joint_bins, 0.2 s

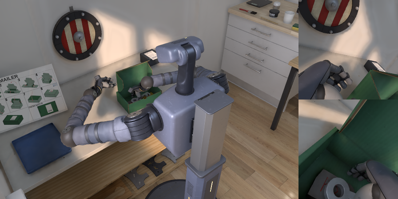R joints 62 29 -80 103 29 -81 77, 559 -72 16, 2 1 -100, 100 -5 2, 89, tips 13 -5 125, 21 98 126, 3 102 125, -13 100 122, -28 100 105. L joints 62 45 -72 93 97 -18 45, 619 53 170, -3 -91 -41, -100 6 -6, 28, tips 15 -28 123, 21 -72 125, 4 -71 124, -12 -70 121, -28 -71 109. Torso joints 629. Base. Camera -621 634 1143, 64 -43 -64, -58 -81 -3

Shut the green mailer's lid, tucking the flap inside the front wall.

128 128 128 128 128 128 128 196 128 131 128 128 127 128 128 128 128 128 128 128 128 128 128 115 138 148 126 156 114 94 109 128 131 129 128 128 128 128 128 129 128 125 128 128 125 128 128 128 128 128
